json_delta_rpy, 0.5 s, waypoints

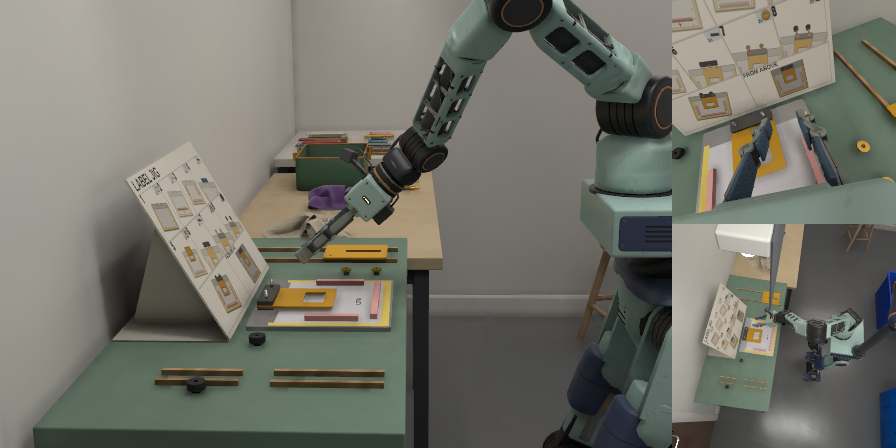R 601 -20 87, 74 -8 -67, -11 -99 0, 45. Base. Camera 424 1607 514, 8 -97 -23, -100 -7 -2

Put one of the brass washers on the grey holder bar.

{"arm": {"position": {"x": -80.0, "y": -110.6, "z": -8.3}, "rotation": {"roll": 0.0, "pitch": 2.4, "yaw": -9.0}, "grip": 0.29}, "base": {"forward": 0.0, "left": 0.1, "turn_left": 0.0}}
